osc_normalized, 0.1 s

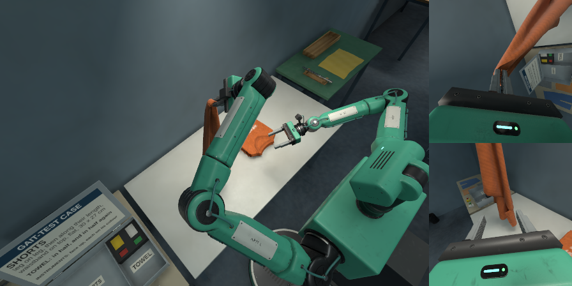R 499 -164 1266, 45 85 -28, 88 -47 0, 70. L 620 107 1648, 69 19 -70, -65 59 -48, 4. Base. Camera 182 487 2240, 44 -36 -82, -68 -73 -4

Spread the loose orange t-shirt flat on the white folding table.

[-0.001, 0.016, -0.010, 0.009, -0.012, -0.009, -0.28, 0.010, -0.006, -0.002, -0.067, -0.024, 0.076, 1.00, 0.000, 0.000, 0.000]
